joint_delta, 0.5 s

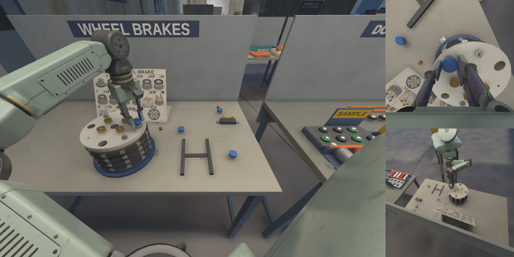R joints -38 114 75 92 64 103 104, 705 -109 196, 0 0 -100, -29 96 0, 34. Torso joints 620. Base. Head -34 40. Camera 226 -48 509, 63 -43 -64, -56 -83 0

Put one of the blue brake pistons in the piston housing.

R497491506513507490496490 B500500500 E500500
